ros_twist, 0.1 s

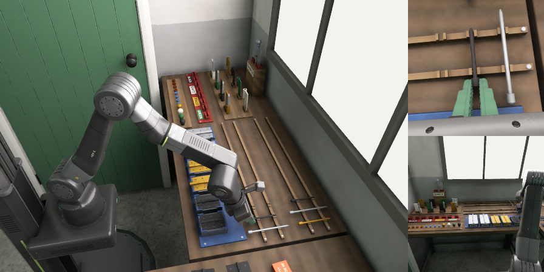R 645 -231 12, 45 0 -89, 0 -100 0, 9. Base. Camera 398 -806 881, 13 76 -64, 98 -18 -2

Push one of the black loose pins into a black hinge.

twist: {linear: {x: -0.011, y: 0.003, z: 0.081}, angular: {x: 0.00, y: 0.00, z: 0.00}}
gripper: {position: 0.000}
cmd_vel: {linear: {x: 0.000, y: 0.000}, angular: {z: 0.00}}
